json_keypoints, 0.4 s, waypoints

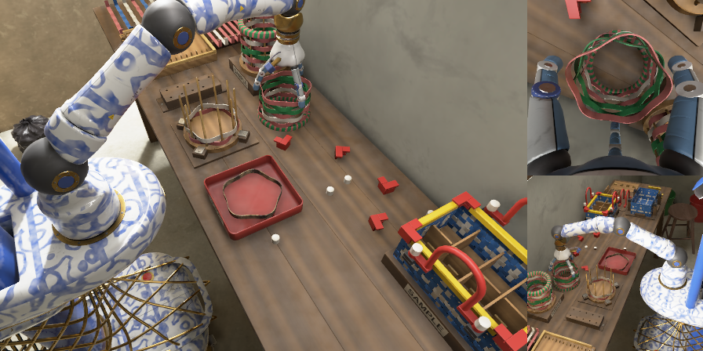R 657 135 106, 0 -1 -100, 1 100 -1, 142, tips 0 -85 146, 74 43 145, -73 42 145. Base. Camera 195 -593 757, 29 56 -77, 88 -48 -1
{"arm": {"points": [657.1, 135.8, 226.1, 655.9, 54.1, 106.6, 658.3, 216.2, 105.7], "thumb": [0.0, -84.8, 145.5], "index": [73.8, 42.7, 144.9], "middle": [-73.3, 42.3, 145.3]}, "base": [0.0, 0.0, 0.000]}

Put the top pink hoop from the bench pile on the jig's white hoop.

{"arm": {"points": [657.1, 135.8, 226.2, 656.0, 62.4, 106.6, 658.2, 207.9, 105.8], "thumb": [0.0, -83.4, 145.4], "index": [62.6, 35.6, 148.8], "middle": [-62.1, 35.6, 149.1]}, "base": [-0.2, 0.0, 0.000]}
